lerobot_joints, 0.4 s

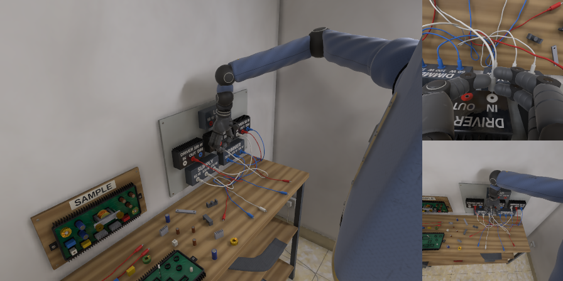R joints 101 48 -111 103 -72 -2 56, 790 -328 218, 12 -1 -99, 3 100 -1, 3, tips 0 -14 159, 15 10 160, -15 13 161. Torso joints 834. Base. Camera 113 538 750, 60 -70 -40, -77 -63 -6
{"j1.pos": 101.0, "j2.pos": 47.9, "j3.pos": -111.4, "j4.pos": 103.1, "j5.pos": -72.2, "j6.pos": -2.1, "j7.pos": 56.0, "grip.pos": 2, "thumb_x.pos": 0.0, "thumb_y.pos": -14.1, "thumb_z.pos": 159.0, "index_x.pos": 15.2, "index_y.pos": 10.2, "index_z.pos": 160.1, "middle_x.pos": -15.2, "middle_y.pos": 13.2, "middle_z.pos": 160.5, "t1.pos": 833.7, "forward.pos": 0.0, "left.pos": 0.0, "turn_left.pos": 0.0}

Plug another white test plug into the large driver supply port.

{"j1.pos": 101.0, "j2.pos": 47.9, "j3.pos": -111.4, "j4.pos": 103.2, "j5.pos": -72.1, "j6.pos": -2.2, "j7.pos": 56.0, "grip.pos": 0, "thumb_x.pos": 0.0, "thumb_y.pos": 2.4, "thumb_z.pos": 148.0, "index_x.pos": 15.2, "index_y.pos": -1.8, "index_z.pos": 153.1, "middle_x.pos": -15.2, "middle_y.pos": -0.8, "middle_z.pos": 153.5, "t1.pos": 833.7, "forward.pos": 0.0, "left.pos": 0.0, "turn_left.pos": 0.0}
